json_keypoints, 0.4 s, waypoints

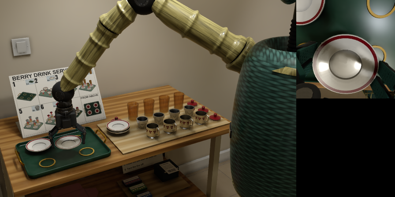R 839 -165 71, 0 0 -100, -89 -45 0, 108. Base. Camera 269 997 809, 18 -90 -39, -98 -19 0
{"arm": {"points": [838.5, -165.4, 191.0, 895.5, -136.3, 71.1, 781.5, -194.0, 71.0]}, "base": [0.0, 0.0, 0.000]}

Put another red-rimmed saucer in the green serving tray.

{"arm": {"points": [875.9, -132.7, 182.0, 932.5, -107.2, 62.5, 821.3, -157.5, 61.4]}, "base": [0.1, 0.0, 0.000]}
